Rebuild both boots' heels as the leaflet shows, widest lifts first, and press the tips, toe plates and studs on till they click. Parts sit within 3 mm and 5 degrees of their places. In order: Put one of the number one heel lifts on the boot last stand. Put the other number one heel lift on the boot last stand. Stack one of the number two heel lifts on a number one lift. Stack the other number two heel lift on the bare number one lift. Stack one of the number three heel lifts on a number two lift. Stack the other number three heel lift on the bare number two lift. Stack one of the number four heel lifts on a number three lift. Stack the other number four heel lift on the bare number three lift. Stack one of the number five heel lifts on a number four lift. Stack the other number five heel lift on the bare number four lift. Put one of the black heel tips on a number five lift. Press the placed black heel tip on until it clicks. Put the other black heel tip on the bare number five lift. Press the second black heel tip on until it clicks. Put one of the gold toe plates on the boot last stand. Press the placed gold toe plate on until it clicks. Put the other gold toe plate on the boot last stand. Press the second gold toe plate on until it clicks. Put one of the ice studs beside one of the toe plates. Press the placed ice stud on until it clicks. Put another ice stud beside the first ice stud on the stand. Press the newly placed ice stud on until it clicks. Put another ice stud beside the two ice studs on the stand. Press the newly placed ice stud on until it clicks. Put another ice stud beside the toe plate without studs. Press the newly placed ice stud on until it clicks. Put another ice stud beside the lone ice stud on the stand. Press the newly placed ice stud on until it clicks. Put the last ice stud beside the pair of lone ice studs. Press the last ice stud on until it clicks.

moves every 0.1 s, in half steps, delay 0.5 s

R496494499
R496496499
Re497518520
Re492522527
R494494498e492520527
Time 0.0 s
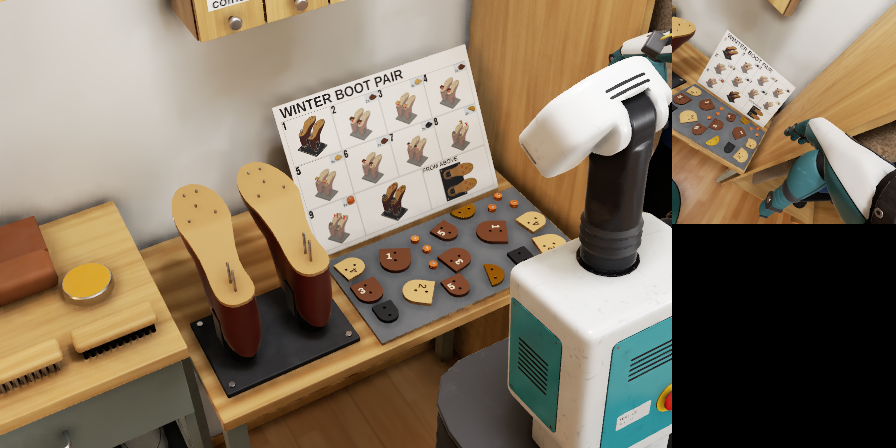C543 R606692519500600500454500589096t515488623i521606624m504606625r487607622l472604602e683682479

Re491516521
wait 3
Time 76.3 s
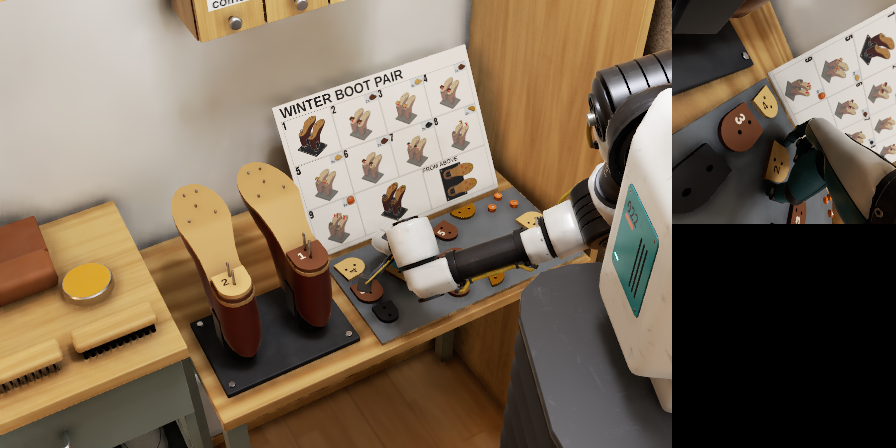C543 R520788529533591523443500582041t515508625i515585626m506544568r490541561l479540555e592714482

R500458497m500500502r500500501l500500501
R500460497t500501500i500499500m500500502r500500501l500500501
R500476497t500498500i500502500
Rr500500502
Rl501500501
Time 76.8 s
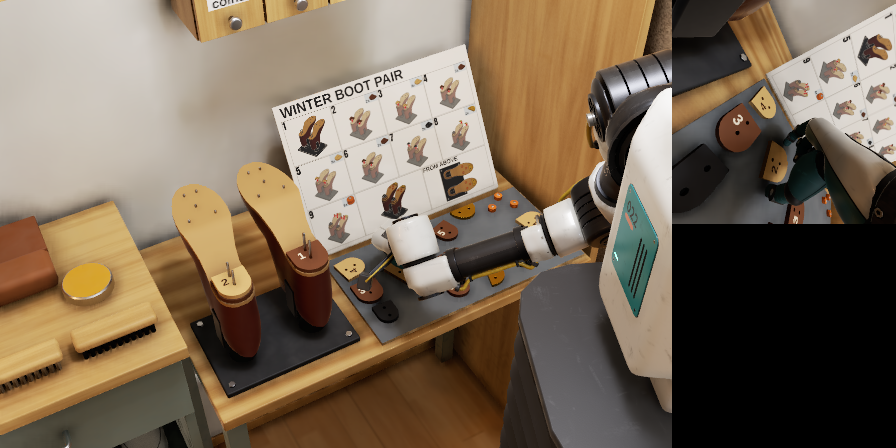C543 R520786530533591523443500582042t515507625i515587626m506543571r490540563l479540557e593714483

hold
hold
hold
Rt500499500i500501500m500500501
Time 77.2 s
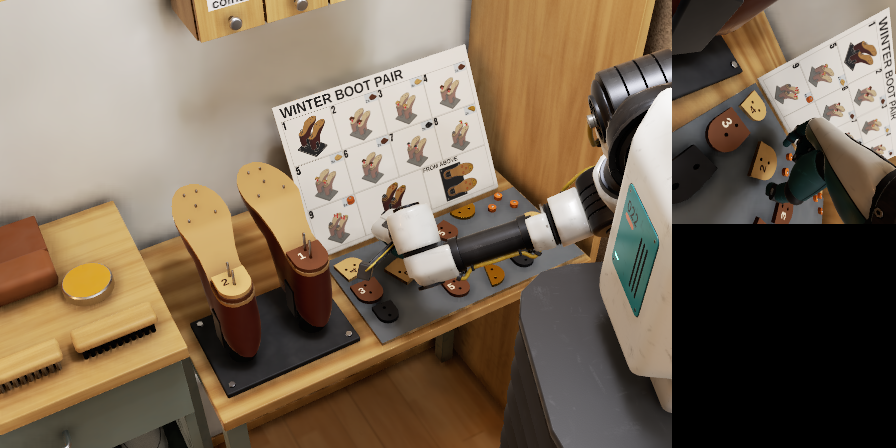C543 R520780529533591523443500582041t515509625i515586626m506543574r490540565l478539559e595711486

Rt500495500i502506500m499501509
R498496499t500490500i505513500m498515534
Rt501488500i506514499m499537547
Rt500486499i506513499m501558540
Ri504507499m502551519
Rt500493498
Ri501502500m500511499
hold
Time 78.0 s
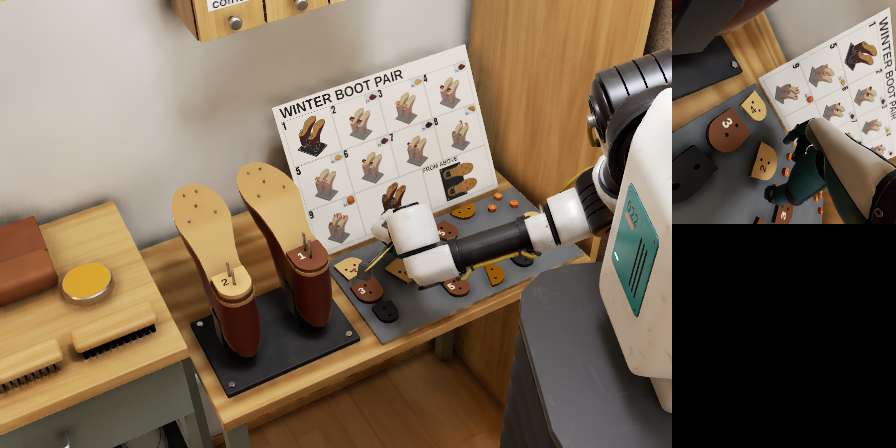C543 R520780529533591523443500582050t515503625i517592626m505544586r490540566l479539559e595711486

hold
R490494497494490501500t500517502i500489501m500489500
R478492495489478501500i500488501
R465494493481460498500t500516501i500488500m500489500
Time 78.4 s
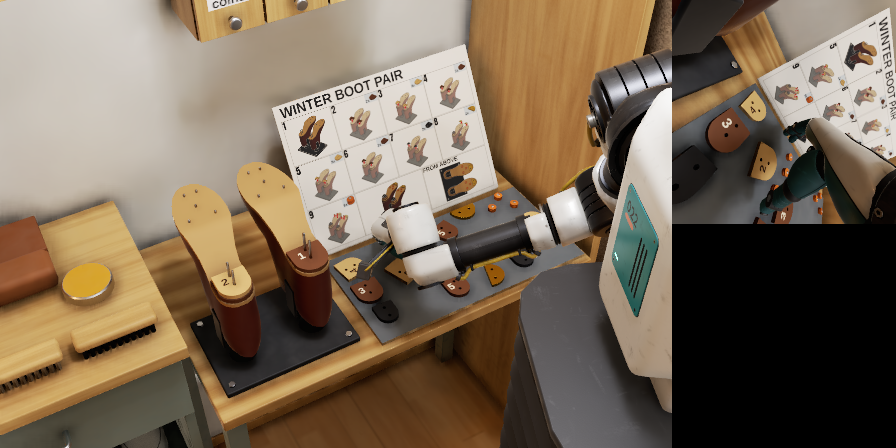C543 R520780529533591523443500582096t515490624i523605624m506603626r490540566l479539559e595711486

R458500492478448495500t500504500i500491500m500489500
R459500493477444497500t500504500i500497500m500495500
R467500497478446498500i500496500m500495500
R477500497482452501500t500502500i500501500m500500499
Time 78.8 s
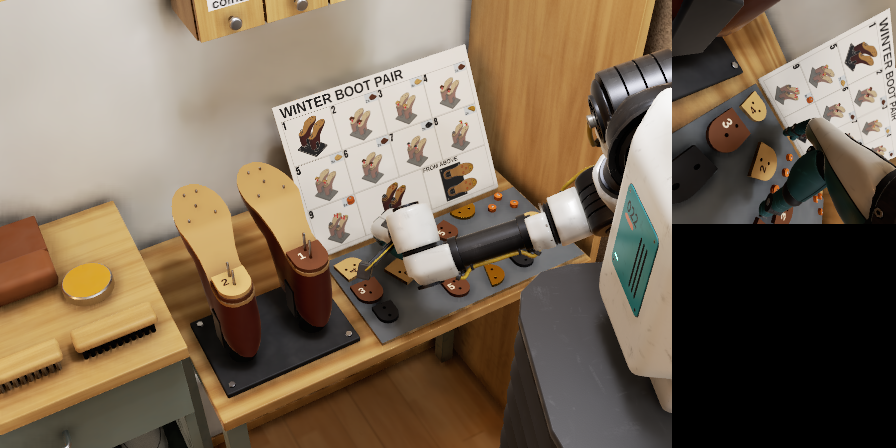C543 R520780529533592523442501581096t515490623i523603625m506604625r490540566l479539559e595711487

R483500499483458502500t500503500i501500500m500499500r500500498l500500498
R488498498485462503500t500500499m500499500r499500500l500499500
R492498501485464503500t500502500i500498500m500498500r500500498l500500499
R494498501486466504500t500499500r500500501l500500501
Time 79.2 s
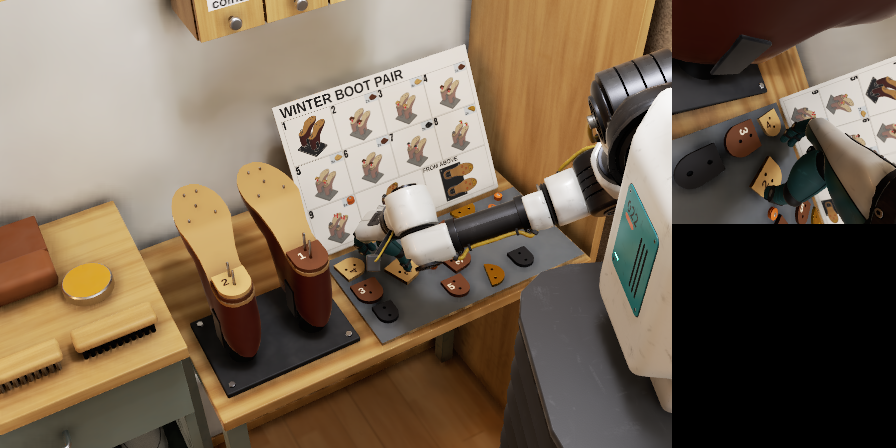C543 R512780528528594519419512557069t515505625i523589626m506589626r490540566l479539559e595707494

R496498502488468503500t500503500i500499500m500498500
R499498502489470504500t500499500i500499500
R499498502489472504500
R502498501489472507500
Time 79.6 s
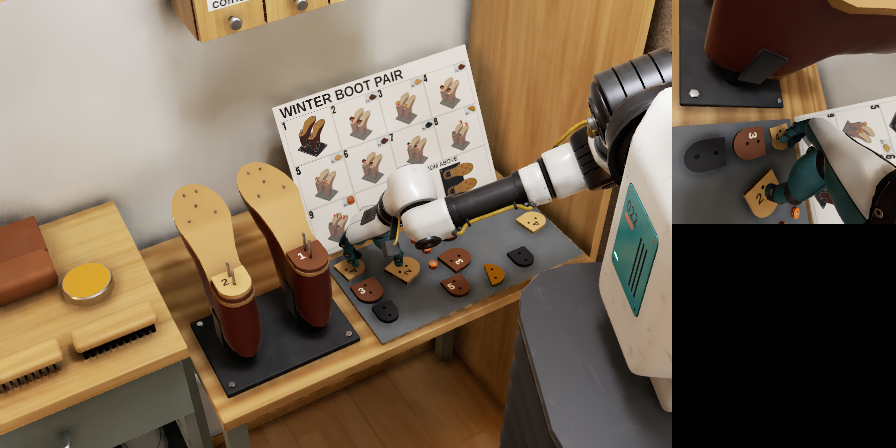C543 R508781528521596515405517525065t515508624i524589626m506588625r490540565l479539559e594699503

R504496501491472505500
R509498502491472505500
R509498502491470505500
R509496502492470507500
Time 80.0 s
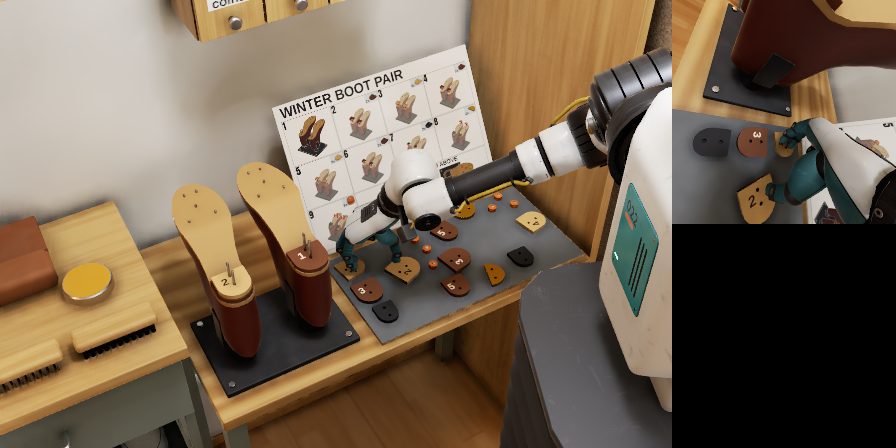C543 R507781528517598512401516504062t515509624i524587626m506586625r490540566l479539559e594695507

R512494502492468507500
R517496501491464505500
R522494502491458505500
R530492501492452507500
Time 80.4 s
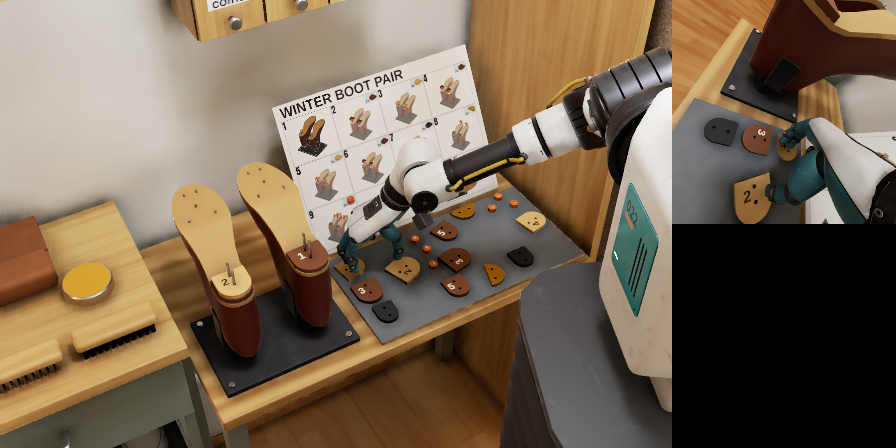C543 R508781529511599508402512484063t515508625i524586626m506586625r490540566l479539559e592689511

R540492501494448508500
R544492499495452506500
R541494497496460502500
R529504495498474499500
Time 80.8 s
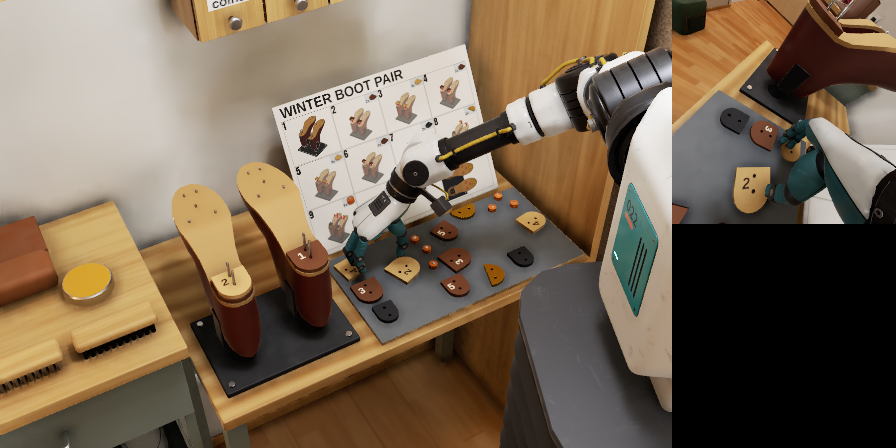C543 R510782530505600504408507461063t515508625i524586626m506586625r490540566l479539559e589684515

R514512496
R505512497
R500506497
hold
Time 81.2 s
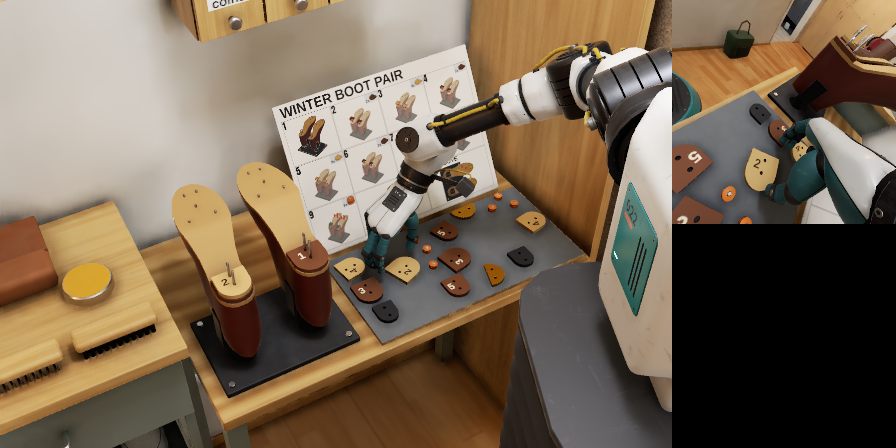C543 R517781531500600501426500433063t515508625i524586626m506586625r490540566l479539559e586680518

hold
hold
R500502497
R500510497
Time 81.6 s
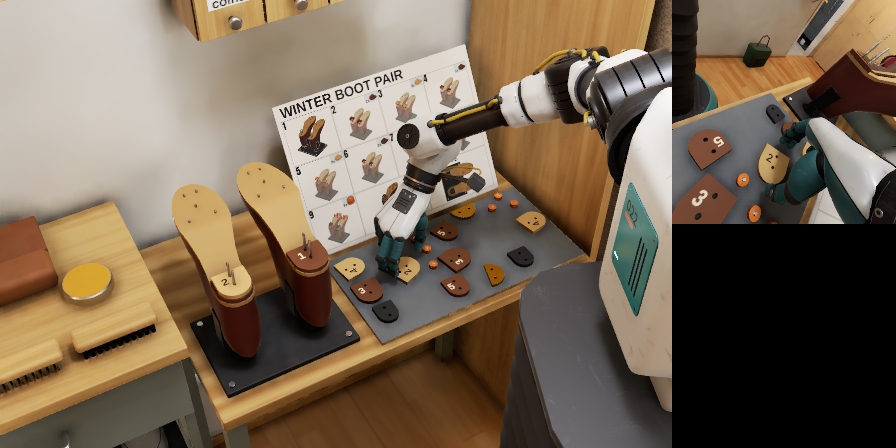C543 R521783530500600500434500425063t515508625i524586626m506586625r490540566l479539559e585683517

R500516497
R498516499t500503500i500496500m500497500
R500512497i500499500m500498500
R500508497i500497500m500497500
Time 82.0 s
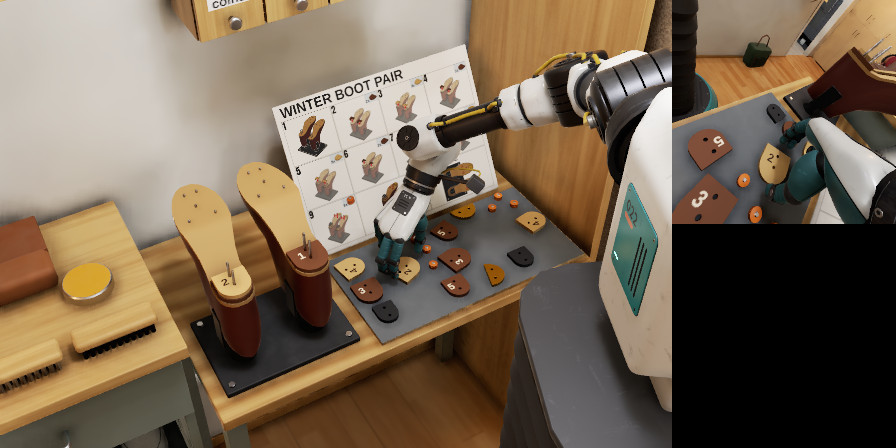C543 R521784530500600500434500425063t515508625i524586626m506586625r490540566l479539559e585684516

Rt500504500i500499500
Rt500506500i500498500m500497500r500500497l500500498
hold
Ri500497500m500497500r500500497l501500497
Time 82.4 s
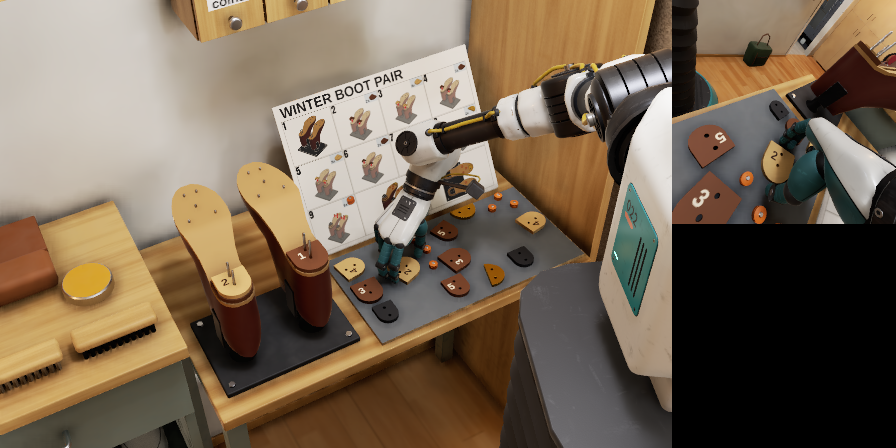C543 R521787530500600500434500425061t515509625i524585626m506585625r490540566l479539559e584687514

Rt500505500m500497500r500500497
Rr500500497l501501498
R500504497t500506500i500497500l500501498
hold
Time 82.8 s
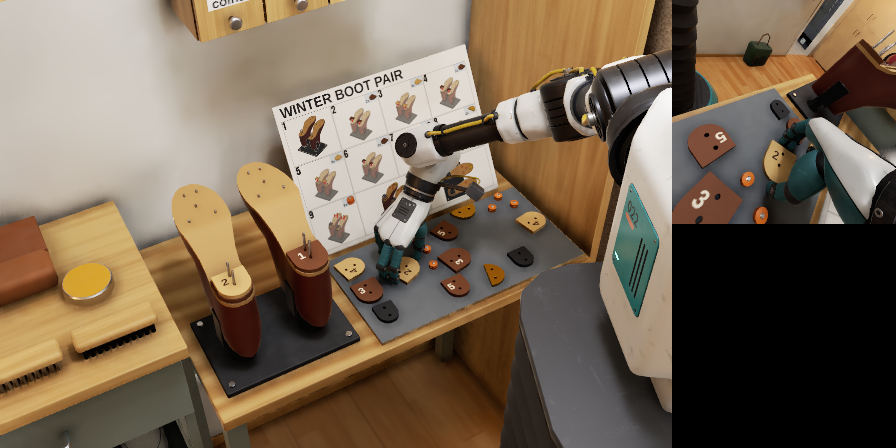C543 R521788530500600500434500425057t515511625i524584626m506583625r490540564l479539558e583688513

R501498498m500497500r500501498l500501498
R501490498
R500482497
R498476496
R501478496t500506499i500497499m500496499
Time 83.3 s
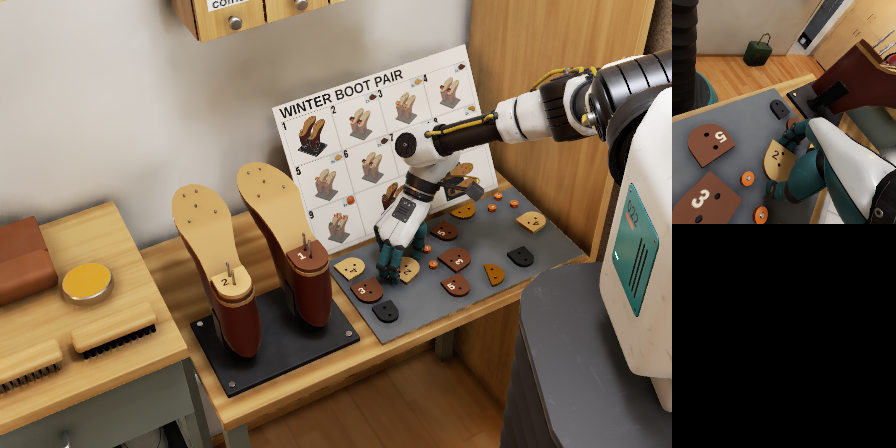C543 R521788530500600500434500425055t516512625i524583626m506581625r490540560l479540555e583689513

R500484497
R500490497
hold
hold
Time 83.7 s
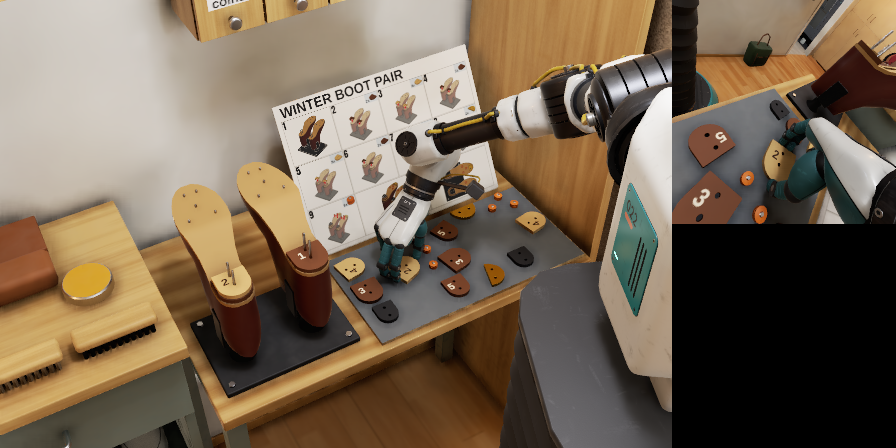C543 R521786531500600500434500425053t516513625i524582626m506581626r490541559l479541553e585686515

hold
R497484490500488500500
R494470482500472500500
R485448470500450500500
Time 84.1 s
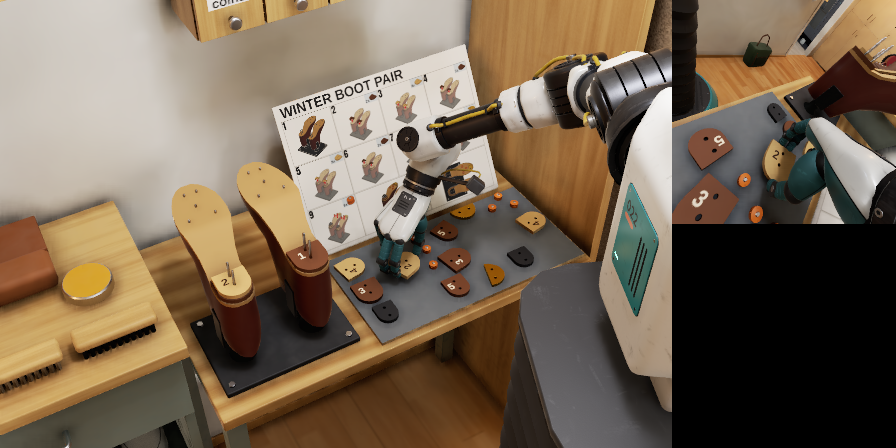C543 R521784530500600500434500425052t516513624i524581625m506581625r490541559l479541553e585684516

R478430460500434500500
R467410448500422500500
R459398439501416498500
R449392436501422498500
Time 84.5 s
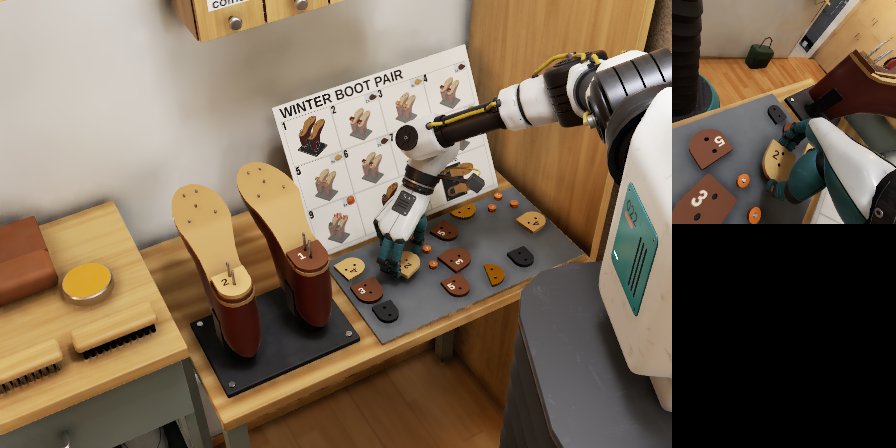C543 R521781529500600500440500420052t516513624i524581625m506581625r490541559l479541553e585683517

R442390438500432500500
R433388439498448499500
R428390443498464499500
R423396446501486498500
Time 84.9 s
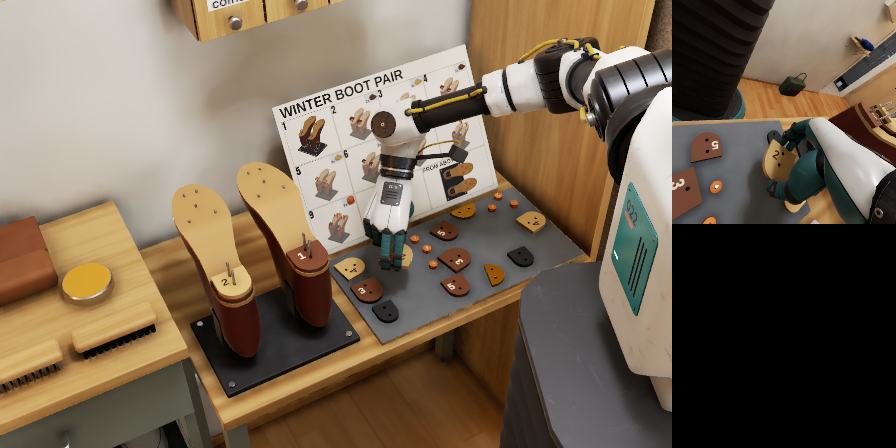C543 R515766519500600500487500401052t516513624i524581625m506581625r490541559l479541553e579678519

R417400449501506498500
R414406454500530500500
R414412460500550500500
R421426468500566500500
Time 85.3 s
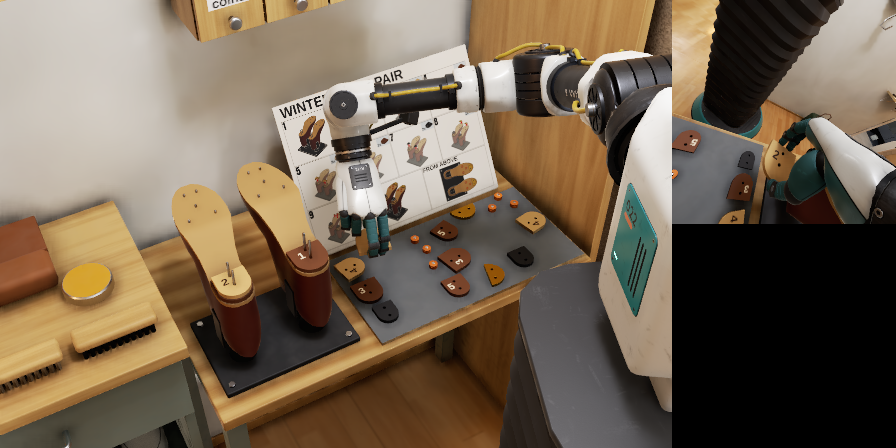C543 R502744508500600500525500403052t516513624i524581625m506581625r490541559l479541553e569682516

R432442476499576502500
R444456484499578502500
R456466488499576502500
R463476491500574503500
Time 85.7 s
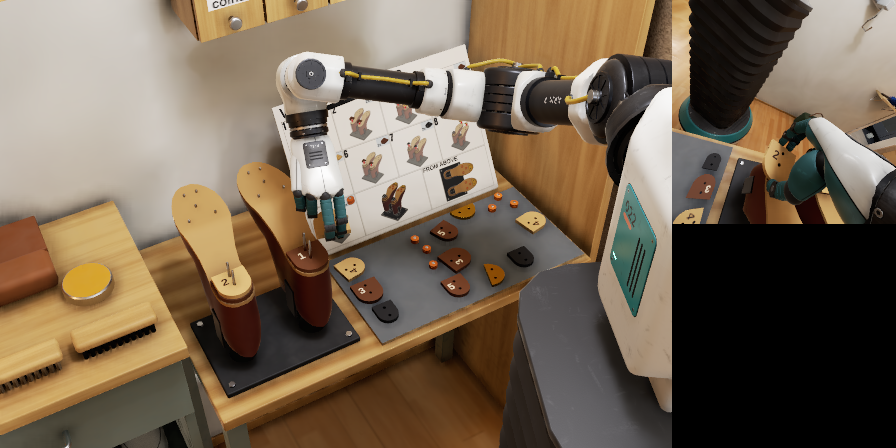C543 R487727500500600501514500401052t516513624i524581625m506581625r490541559l479541553e559685512

R469482493502572501500
R474486494500568500500
R478490495500566500500
R483492496500564503500
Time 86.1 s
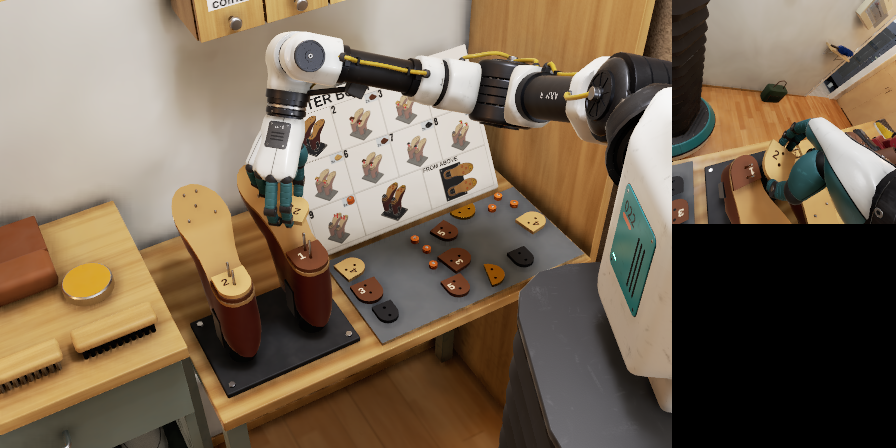C543 R473716495501600500459500409052t516513624i524581625m506581625r490541559l479541553e557682514

R485494496500564503500
R487496497502566501500
R488500498500570500500
R491502498500574500500
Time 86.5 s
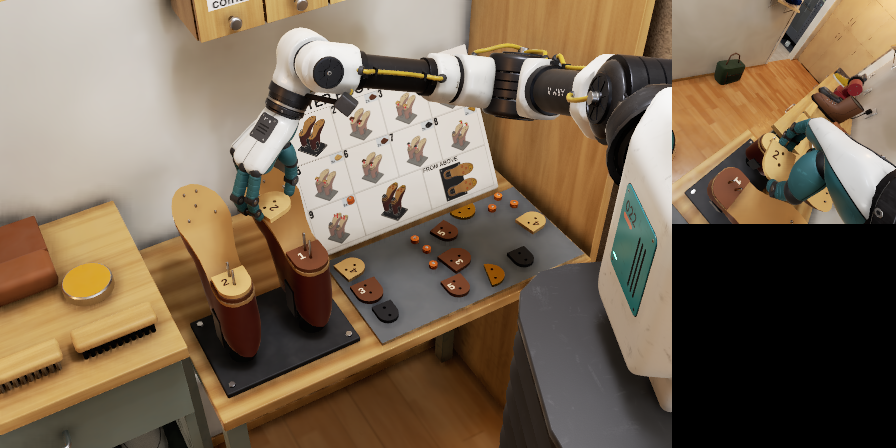C543 R468713494501600500425501434052t516513624i524581625m506581625r490541559l479541553e561681515

R496504499500576500500
R503506500501578498500
R507510501501578498500
R517516501501580498500
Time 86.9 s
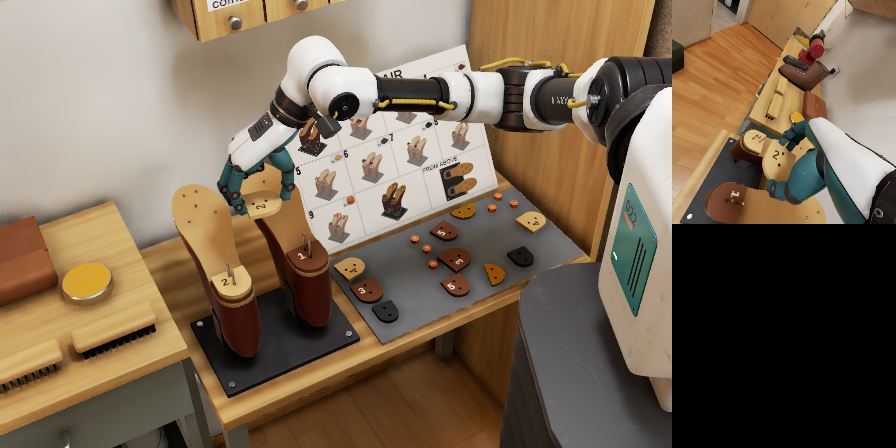C543 R464713494500600500403500474052t516513624i524581625m506581625r490541559l479541553e564685513

R527522501501584498500
R543532501502584497500
R560540499502578497500
R567544497501558498500
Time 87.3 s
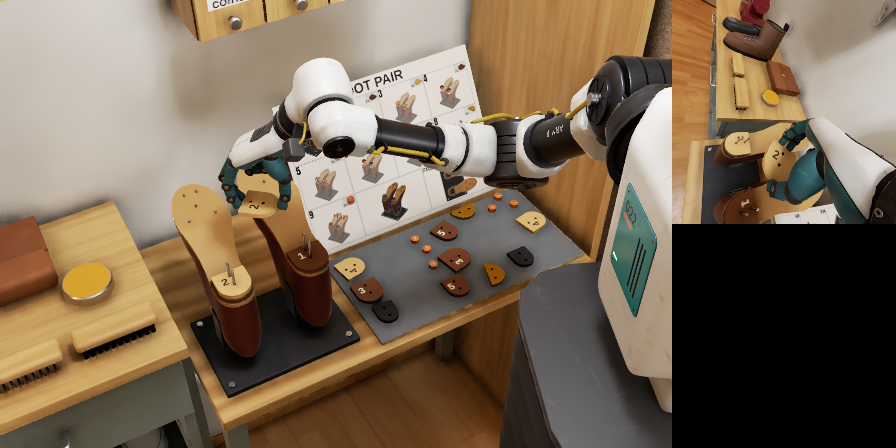C543 R464714495499600499406500533052t516513624i524581625m506581625r490541559l479541553e558704494

R562544496501536498500
R544540497500518497500
R520534498
R504522498
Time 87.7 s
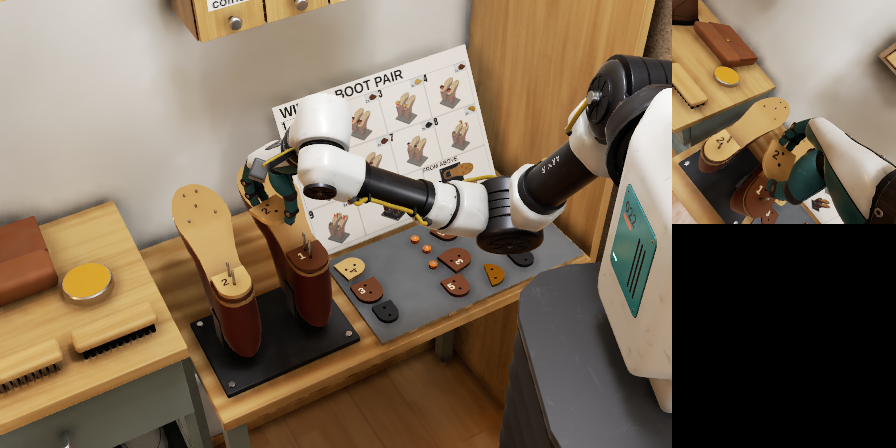C543 R470719496499600499434500575052t516513624i524581625m506581625r490541559l479541553e555712479

R500510497
hold
hold
hold
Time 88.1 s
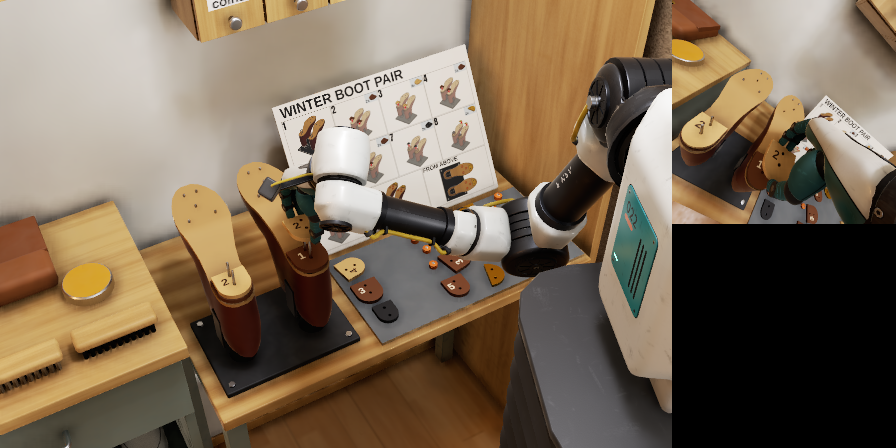C543 R481729496500600500453500588052t516513624i524581625m506581625r490541559l479541553e564717473

R502502497
R502504497
R501506496
R500506497
R500506497
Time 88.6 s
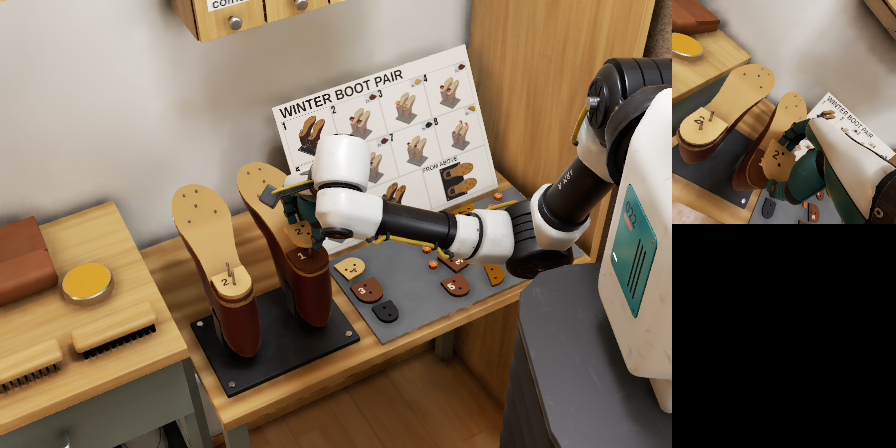C543 R480730495500600500453500588052t516513624i524581625m506581625r490541559l479541553e564717472

R501506498
hold
hold
hold
